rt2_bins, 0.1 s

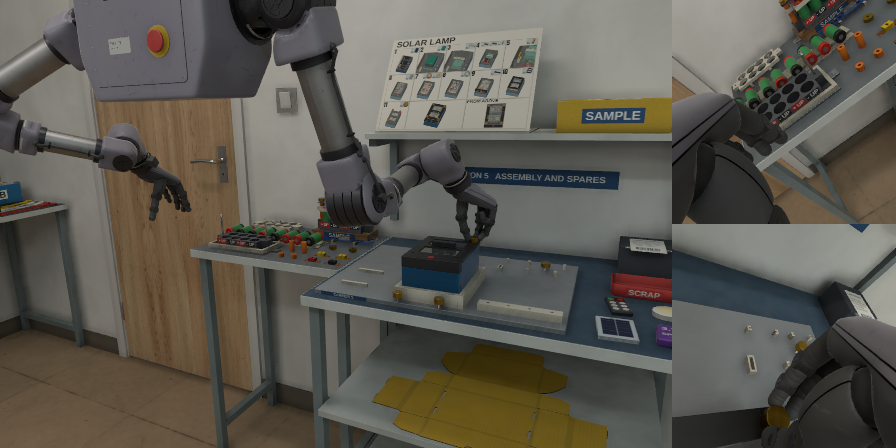R 520 -392 128, 0 0 -100, 79 -61 0, 14, tips 15 33 124, 22 62 126, 5 60 125, -11 40 62, -27 37 56. L 275 360 178, 0 0 -100, -100 0 0, 96, tips 15 12 123, 26 -105 124, 5 -106 125, -16 -106 122, -40 -102 103. Base. Camera -676 -678 451, 85 47 -23, 48 -88 -3

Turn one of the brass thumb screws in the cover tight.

0 128 128 129 128 128 123 255 128 129 128 128 127 127 128 128 128 128 128 127 128 128 128 128 128 128 128 128 128 0 128 128 128 128 128 128 128 128 128 128 128 128 128 128 128 128 128 128
